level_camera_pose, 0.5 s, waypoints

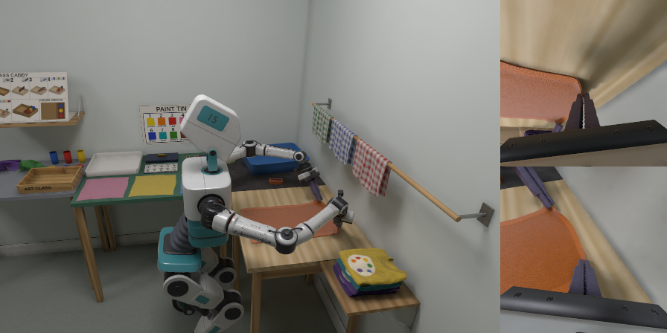R 459 982 1389, 24 79 57, 92 1 -40, 2. L 407 983 1628, 42 79 -44, 71 1 70, 5. Base. Camera 1024, 1 44 90, 100 -2 0
R615746597524579557592501460002 L602746657542579456571501570005 B500500500

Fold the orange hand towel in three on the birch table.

R606736596521578559597491477000 L594736655541579453582491557007 B499500500
